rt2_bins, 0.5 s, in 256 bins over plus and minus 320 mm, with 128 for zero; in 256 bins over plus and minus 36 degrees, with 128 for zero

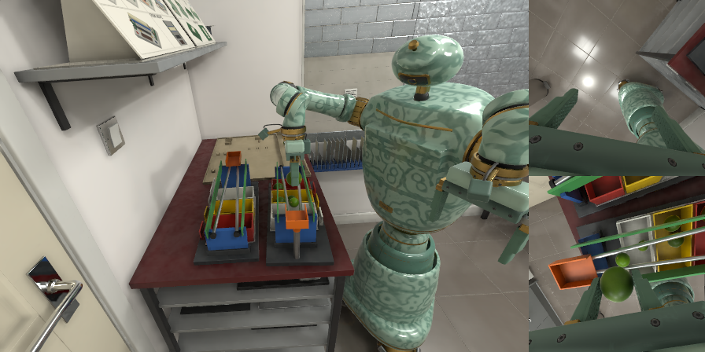R 519 -52 215, 6 13 -99, -45 -88 -15, 44. L 384 331 249, 1 0 -100, 0 -100 0, 110. Base. Camera 848 488 592, -35 -79 -50, -90 43 -6

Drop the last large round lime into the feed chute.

0 143 155 114 131 127 127 158 128 128 128 128 128 128 0 128 128 128
